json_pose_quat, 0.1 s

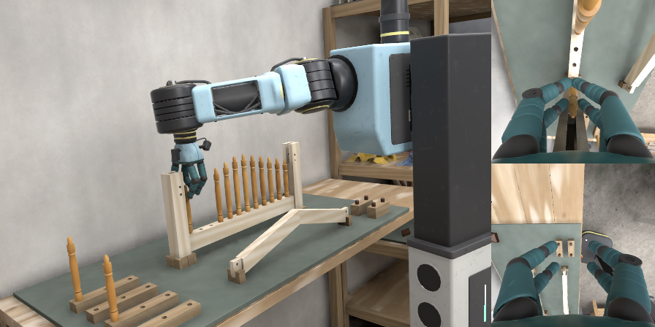R 372 -370 313, 0 0 -100, -97 -26 0, 43, tips 19 -30 131, 19 30 131, -19 30 131, -19 -30 131. L 440 363 199, 0 0 -100, -94 -34 0, 0, tips 19 5 131, 19 -8 130, -19 -14 131, -19 14 131. Base. Camera -686 858 485, 84 -50 -18, -52 -85 -8
{"right": {"position": [0.372, -0.370, 0.313], "rotation": [0.001, 0.792, -0.610, 0.000], "gripper": 0.043, "thumb": [0.019, -0.030, 0.131], "index": [0.019, 0.030, 0.131], "middle": [-0.019, 0.030, 0.131], "ring": [-0.019, -0.030, 0.131]}, "left": {"position": [0.440, 0.363, 0.199], "rotation": [0.000, 0.818, -0.575, -0.001], "gripper": 0.000, "thumb": [0.019, 0.005, 0.131], "index": [0.019, -0.008, 0.130], "middle": [-0.019, -0.014, 0.131], "ring": [-0.019, 0.014, 0.131]}, "base": [0.000, 0.000, 0.000]}

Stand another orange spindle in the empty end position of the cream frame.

{"right": {"gripper": 0.044}, "left": {"position": [0.439, 0.363, 0.194], "rotation": [0.000, 0.818, -0.576, 0.000], "thumb": [0.019, 0.003, 0.130], "index": [0.019, -0.005, 0.129], "middle": [-0.019, -0.009, 0.129], "ring": [-0.019, 0.009, 0.129]}}
